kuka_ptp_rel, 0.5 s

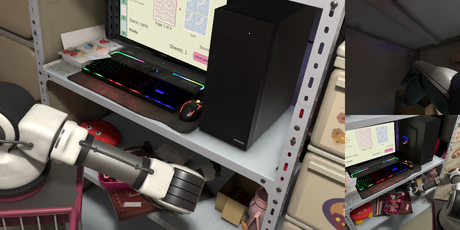R joints 106 108 46 93 -35 -77 -17, 577 -705 588, 57 -61 -55, -19 -75 64, 19, tips 15 22 125, 15 68 126, 6 44 74, -10 40 66. Camera -472 -325 1518, 83 -17 -54, -15 -99 7

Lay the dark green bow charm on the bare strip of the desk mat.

PTP_REL {A1 -7.63, A2 -2.39, A3 -1.15, A4 13.23, A5 19.41, A6 -15.22, A7 11.69}
GRIP(5.2)
SET_thumb({thumb_x 0.0, thumb_y 7.4, thumb_z -1.1})
SET_index({index_x 0.1, index_y -2.6, index_z -1.0})
